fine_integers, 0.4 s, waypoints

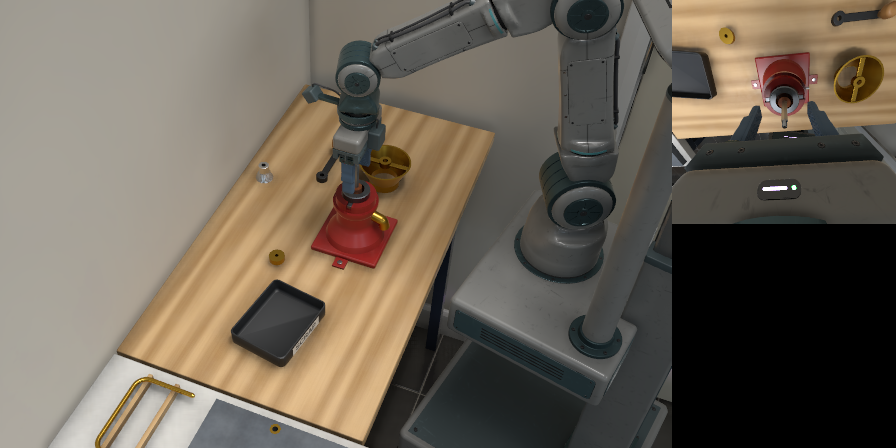R 395 188 168, 0 0 -100, 22 -98 0, 66. Camera -198 1104 1194, 39 -56 -73, -82 -57 0
39507,18776,16821,-31221,-3427,27,6634

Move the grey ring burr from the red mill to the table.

39509,18773,13221,-31261,-3446,-19,6634
